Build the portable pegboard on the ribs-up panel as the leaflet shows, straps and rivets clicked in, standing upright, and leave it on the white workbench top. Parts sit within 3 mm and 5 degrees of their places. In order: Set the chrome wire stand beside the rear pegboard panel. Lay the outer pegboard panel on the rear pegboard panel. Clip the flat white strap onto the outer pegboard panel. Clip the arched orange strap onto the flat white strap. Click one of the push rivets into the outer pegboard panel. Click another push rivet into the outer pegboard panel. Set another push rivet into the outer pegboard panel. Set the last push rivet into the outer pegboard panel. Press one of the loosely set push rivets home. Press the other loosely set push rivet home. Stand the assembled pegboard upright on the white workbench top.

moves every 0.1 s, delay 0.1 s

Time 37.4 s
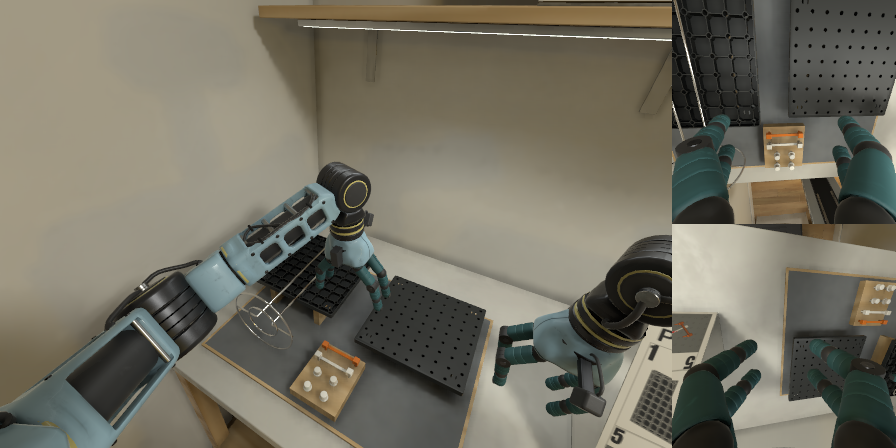C535 R568610314483598513414479546054t519464631i519535631m481535631r481465631e616540243 L513618364509600499585491448112t519564631i519436631m481436631r481564631e450586319 E521534

R487519560505503505500 L537501492
R491525550505503504500 L530509493500501497500
R493530539504502503500 L523517494
R496533524503502502500 L514526496e509505497
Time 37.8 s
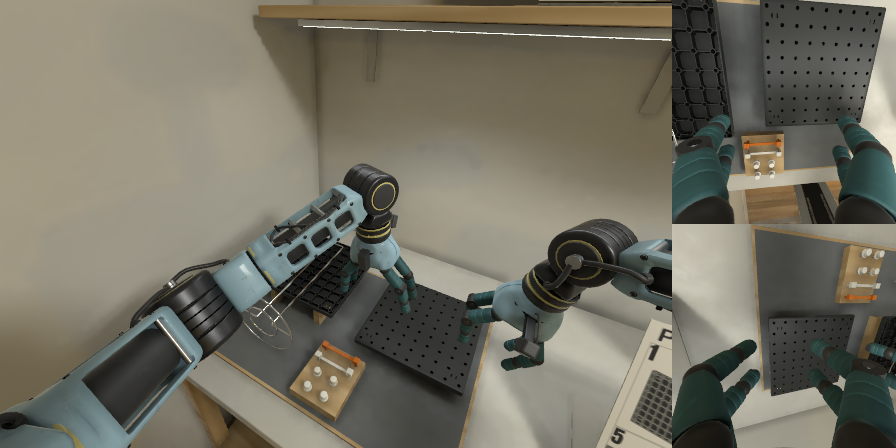C535 R564616333478596517416473548055t519464631i519535631m481535631r481465631e609545256 L524618362512599498585488448112t519564631i519436631m481436631r481564631e459585318 E521534

R497533513 L508529497500500499500
R499529505 L503527498
R499523501 L501521498
R500514500 L500514498
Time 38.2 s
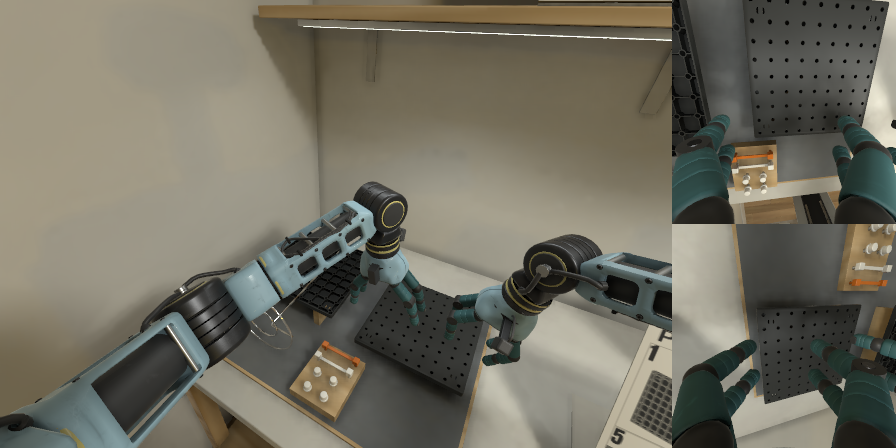C535 R563626339477595519418470548055t519464631i519535631m481535631r481465631e605551261 L528626361514599498584487448112t519564631i519436631m481436631r481564631e460587317 E521534

R500508499 L499508499
hold
L499501499
hold
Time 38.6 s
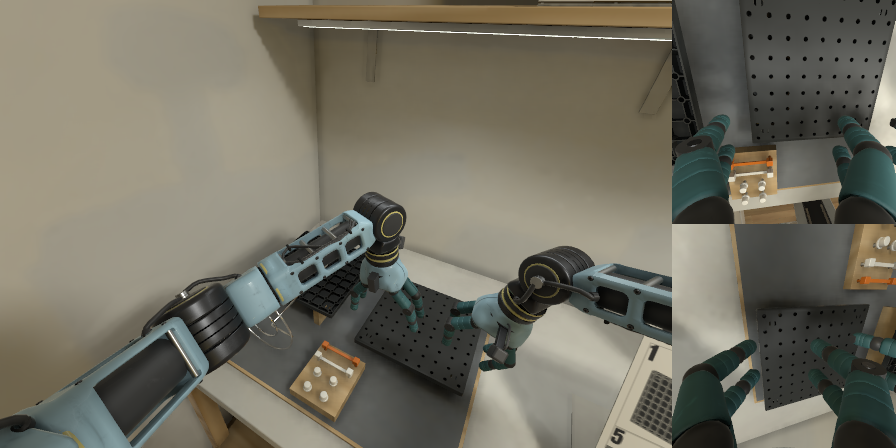C535 R563629340477595519418470548055t519464631i519535631m481535631r481465631e605553262 L528630361514599498584487448112t519564631i519436631m481436631r481564631e460588316 E521534

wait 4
R500500499
hold
hold
R500503499 L500503498
R500507499 L500507498
R500514499 L500514498
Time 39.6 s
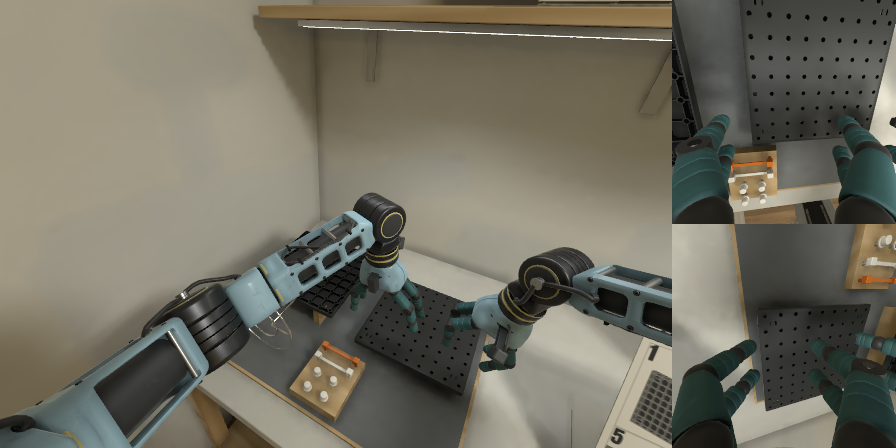C535 R563630340477595520418470548055t519464631i519535631m481535631r481465631e605553262 L528631361514599498584487448112t519564631i519436631m481436631r481564631e460589316 E521534

R499521499 L500520498
R499526499501500500500 L500526498
R499528500 L500528498
R500529499 L500529498
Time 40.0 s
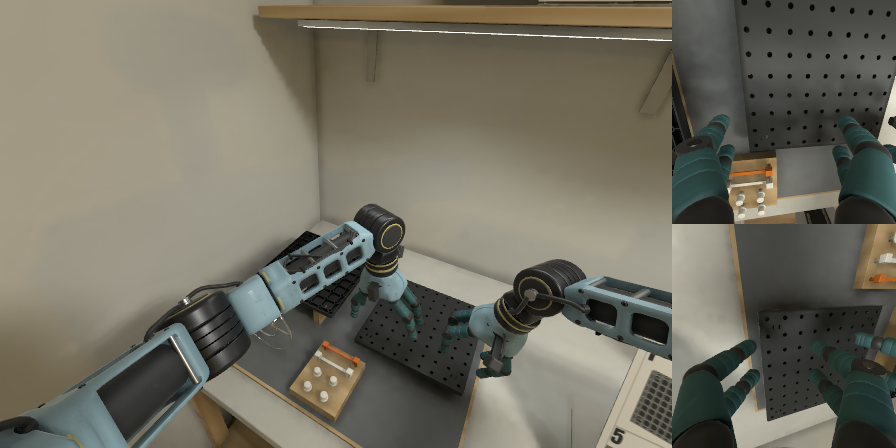C535 R563636340477595520418470548055t519464631i519535631m481535631r481465631e604556263 L529637361514599498584487448112t519564631i519436631m481436631r481564631e461590315 E521534

R500527499 L500526498500500499500
R500522499 L500521499
R499516500 L500516498
R497509500 L502509498500500500500
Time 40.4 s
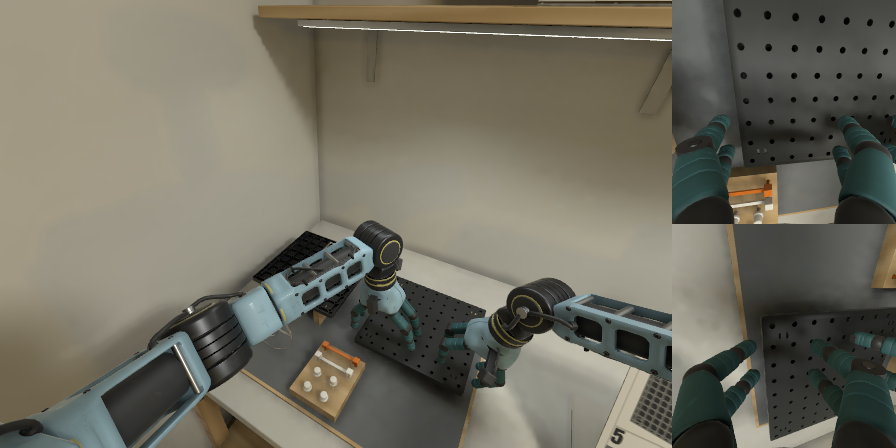C535 R563644340477595520418470548055t519464631i519535631m481535631r481465631e603560264 L529645361514599497584486448112t519564631i519436631m481436631r481564631e461593314 E521534

R495504501 L504504496
R492501503 L507501494
R490500505 L509500493
R490499505 L509500493
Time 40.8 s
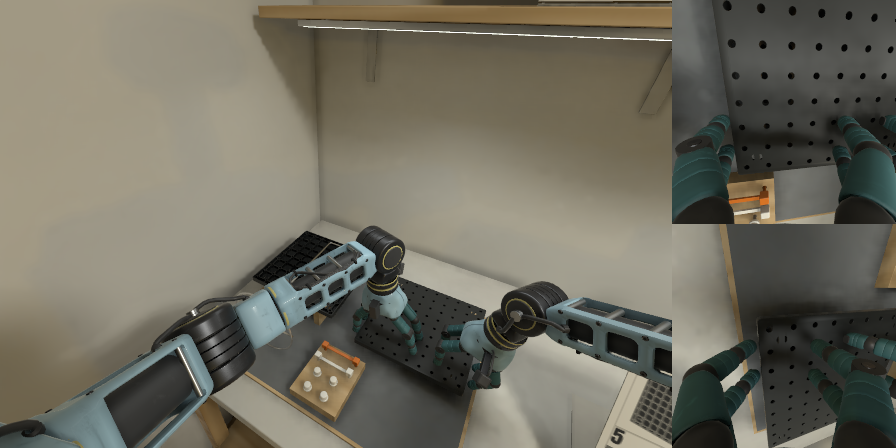C535 R561646341477595520418470548055t519464631i519535631m481535631r481465631e602562265 L530647360514599497584486448112t519564631i519436631m481436631r481564631e462594313 E521534

R491499504 L508499494
Li500504501m500504501
Rt500506500i500494500m500494500r500508500 L504499496m500507502
Rt500514499i500483497m500483497r500520498 Li500509503m500509503
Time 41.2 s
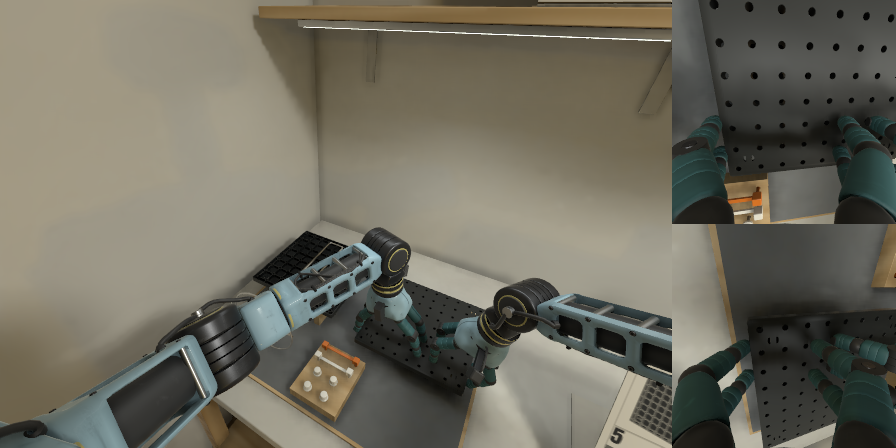C535 R560646342478595520418471548060t519459631i519535631m481535631r481459631e600562267 L532647359514599498584487448112t519564631i519429628m481429628r481564631e464594313 E521534

Rt500523496i500471492m500471492r500533493 Li500511504m500511504
Rt500526495i500471490m500471490r500537490 Li500513504m500513505
Rt500515498i500490497m500490497r500524495 Li500516506m500516506
Ri500503502m500503502r500515497 L505497495i500520507m500520508
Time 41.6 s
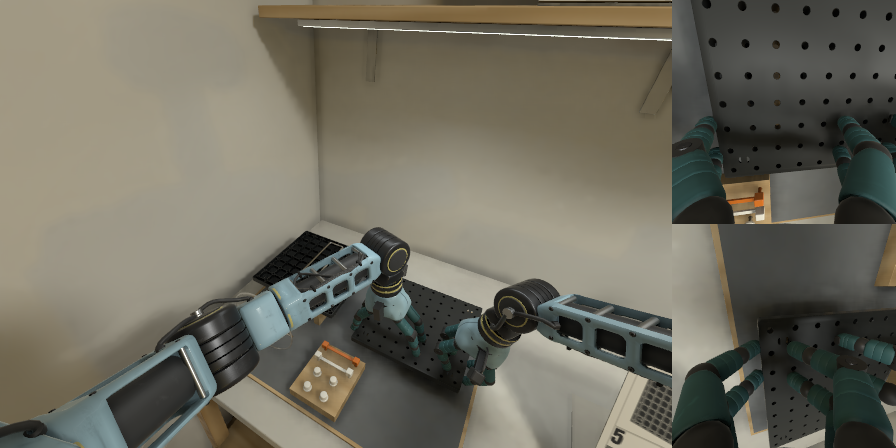C535 R561647342478596519418471549021t519471629i519508624m481507624r481472630e600562266 L531647359513599498585488448112t519564631i519425626m481425626r481564631e464594313 E521534

R493493501t500505500i500511505m500512505r500509499 L505494494i500523508m500523508
R493488501t500504500i500513505m500512504r500506499 L505489495i500525509m500525509
R494480501t500504500i500511504m500510503r500506499 L505481495i500526509m500527509
R494473501t500505500i500508503m500508503r500507500 L505473495i500526508m500527508
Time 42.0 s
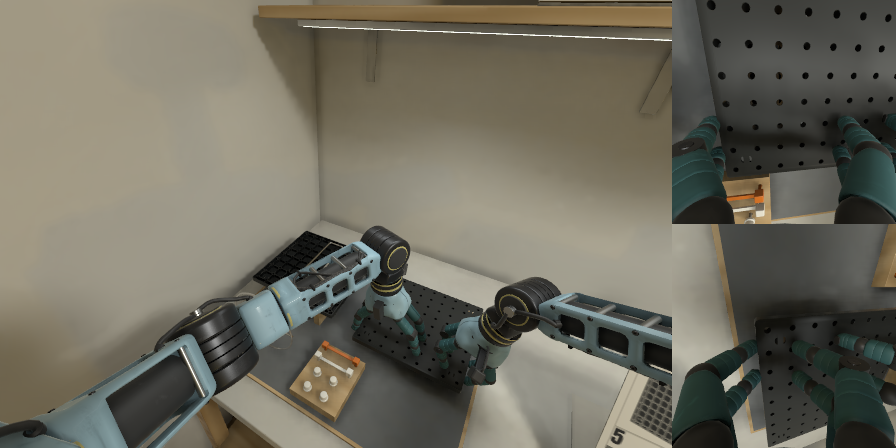C535 R560645342478596519418471549036t519466631i519518628m481518628r481466631e600562266 L531645359513599498585487448112t519564631i519429628m481429628r481564631e463594313 E521534

R494467502t500506500i500506502m500506502r500508500 L505467495i500525507m500526507
R494463502i500505501m500505501r500509500 L505464495i500524506m500525506
R494463502r500510499 L504464495i500524505m500525506e503485507
R494464501t500510499m500503500 L504466496i500523505
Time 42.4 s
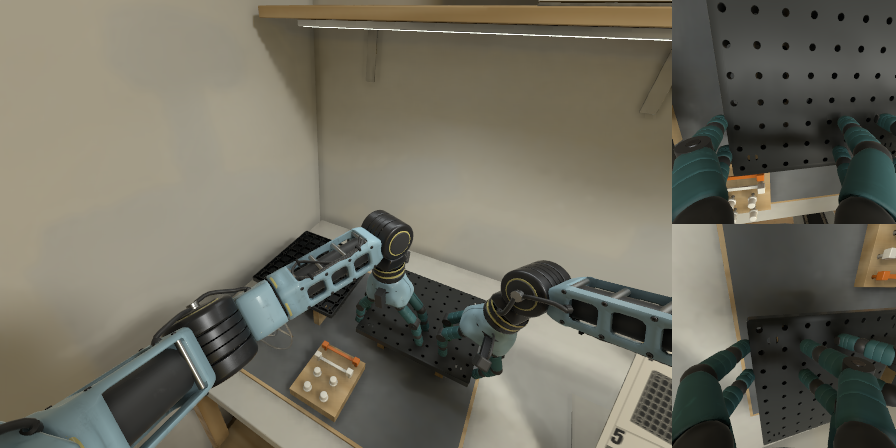C535 R561636342478596520418471549050t519459631i519525631m481525630r481459632e602557265 L532636359513599498585488448112t519564631i519435631m481435631r481564631e463592314 E521534

R494470501t500513499i500498499m500498499r500515498 L504472496
R494477501t500518498i500493498m500492498r500522497 L505478495
Rt500522498i500487497m500486497r500528496 L505486495
Rt500522498i500488497m500488497r500528496
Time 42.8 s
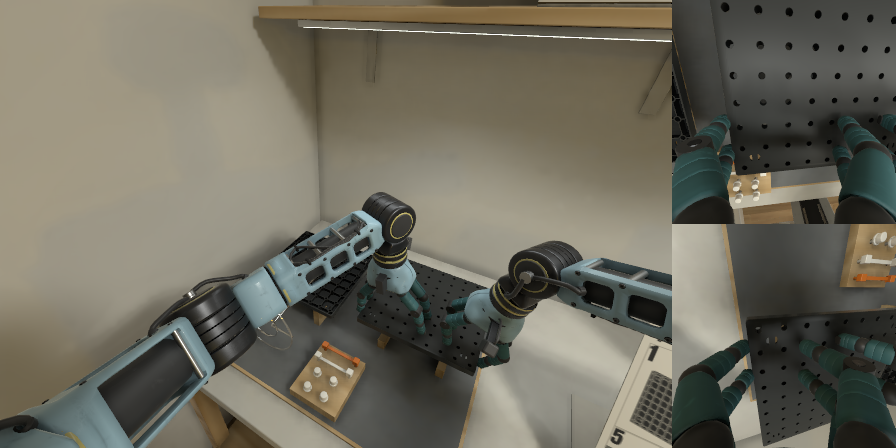C535 R561628342478596519417471549046t519459631i519522630m481522629r481459631e603553264 L531629359513599498585488448111t519564631i519437632m481437632r481564631e463588316 E521534

R493495502t500517498i500496499m500497499r500522497 Li500520504
Rt500513499i500504501m500504501r500516498
R492497502t500511499i500508502m500508502r500513498
Rt500510499i500508502m500508502r500512499
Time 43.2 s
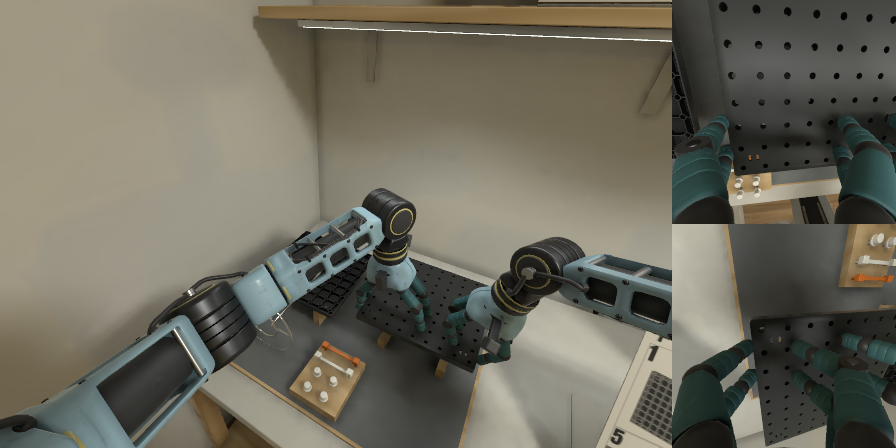C535 R561627342478596519417472549038t519462631i519517628m481517628r481462631e603552264 L531628359513599498585488448112t519564631i519436631m481436631r481564631e463587316 E521534

Rt500509500i500507502m500507502r500511500 Lm500522504 B500501501
Ri500506501m500506501r500511499 B503509506
Rt500510500m500504501r500511499 B508524515
Rt500513499i500501500m500501500r500515499 B512538523
